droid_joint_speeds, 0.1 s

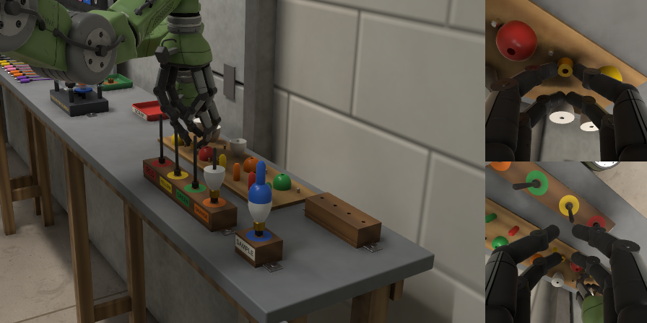R joints -31 -5 57 60 122 145 28, 457 32 147, 0 0 -100, -58 82 0, 13, tips 18 -14 147, 18 15 147, -18 13 146, -18 -13 146. L joints -4 -2 43 52 142 97 95, 574 202 26, 22 13 -97, -50 87 0, 13, tips 18 13 147, 18 -16 147, -18 -7 144, -18 8 144. Torso joints 843. Base. Camera -74 -1001 500, 50 79 -36, 85 -53 2

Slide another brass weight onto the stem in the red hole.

[0.21, 0.64, -0.70, -0.06, 0.19, -0.25, 0.67, 0.70, 0.000, -0.055, -0.001, 0.000, 0.063, -0.001, 0.000, 0.063, -0.009, 0.000, -0.062, -0.009, -0.15, -0.53, 0.59, 0.25, -0.24, 0.39, 0.16, 1.00, 0.000, 0.000, 0.000, 0.000, 0.000, 0.000, 0.000, 0.000, 0.000, 0.000, 0.000, 0.000, 0.039, 0.000, 0.000, 0.00]
